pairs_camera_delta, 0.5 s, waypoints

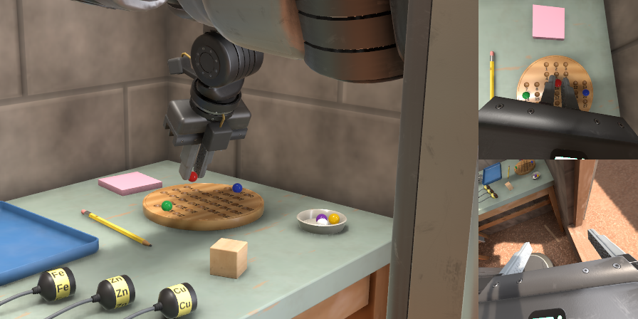R 585 -10 609, -49 47 73, 77 -16 62, 110. L -69 14 1111, -26 72 64, 87 -11 48, 13. Camera 360, 1 -97 -26

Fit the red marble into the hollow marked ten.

R: position x=+0 y=+0 z=+0 | L: position x=+3 y=+12 z=+2 rotation rx=+0.0 ry=+0.5 rz=+0.1 grip=-13
